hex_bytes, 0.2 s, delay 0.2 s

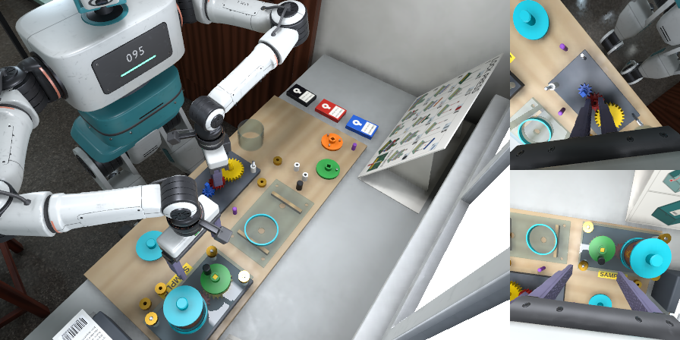R -127 803 318, 1 100 0, -62 0 -79, 106. L -105 848 556, 0 100 0, -33 0 94, 17. Base. Camera 909, 0 82 57, 100 0 0

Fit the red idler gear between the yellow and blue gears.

8008008008008008002BB800801837800800800FFF800800800
